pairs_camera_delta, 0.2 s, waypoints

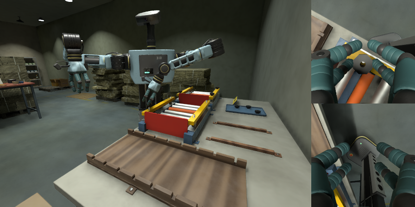R -376 -72 698, 3 96 28, -78 -16 61, 39, tips 19 -28 131, 19 28 131, -19 28 131, -19 -28 131. L -56 -13 847, -47 84 26, 3 -28 96, 7, tips 19 14 128, 19 -9 127, -19 -23 131, -19 22 131. Base. Camera 379, -3 -96 -28

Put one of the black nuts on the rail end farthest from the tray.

R: position x=+0 y=+0 z=+0 grip=-1 thumb thumb_x=+0 thumb_y=+0 thumb_z=+0 index index_x=+0 index_y=+0 index_z=+0 middle middle_x=+0 middle_y=+0 middle_z=+0 ring ring_x=+0 ring_y=-1 ring_z=+0 | L: position x=+0 y=+4 z=+3 rotation rx=+0.0 ry=+0.1 rz=-0.4 grip=-1 thumb thumb_x=+0 thumb_y=-1 thumb_z=+0 index index_x=+0 index_y=+1 index_z=+0 middle middle_x=+0 middle_y=+14 middle_z=-5 ring ring_x=+0 ring_y=-14 ring_z=-5
